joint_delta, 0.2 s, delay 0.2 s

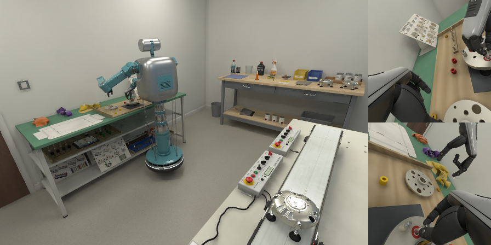R joints 55 -5 -84 81 28 -62 39, 384 177 101, 0 0 -100, 64 77 0, 0, tips 15 36 124, 16 57 125, 6 45 66. L joints 28 56 -22 92 79 -66 -34, 478 356 165, 0 0 -100, -71 71 0, 44, tips 15 -5 125, 15 -86 125, 6 -44 75. Torso joints 410. Base. Camera -1754 1025 739, 72 -56 -41, -63 -78 -4

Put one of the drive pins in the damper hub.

R492499491482494520501500t500505498i500495499m500499500 L500500500499500500499475t500483500i500520500m500500500 B500500500
